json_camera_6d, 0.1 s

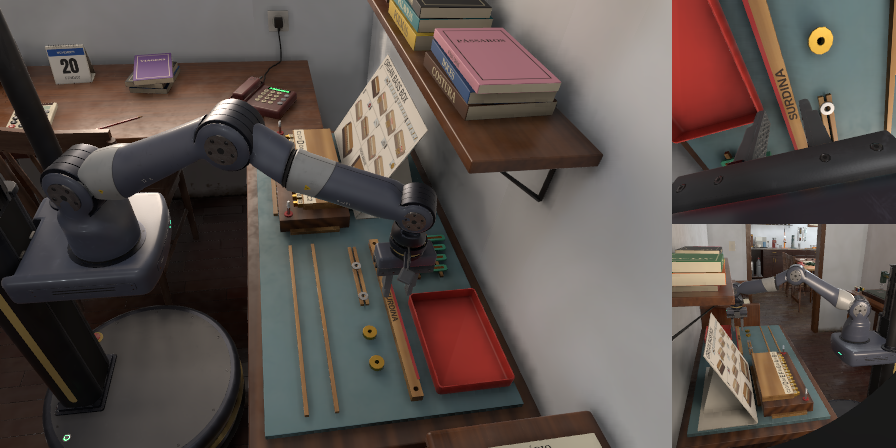R 127 135 951, -5 73 68, -99 6 -14, 37. Base. Camera 830, 4 -73 -68
{"arm": {"position": [0.127, 0.135, 0.951], "rotation": [0.143, 0.678, -0.721, -0.989, 0.062, -0.138], "gripper": 0.037}, "base": [0.000, 0.000, 0.000]}

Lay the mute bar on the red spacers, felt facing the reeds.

{"arm": {"position": [0.126, 0.137, 0.953], "rotation": [0.142, 0.678, -0.721, -0.989, 0.061, -0.137], "gripper": 0.037}, "base": [0.000, 0.000, 0.000]}
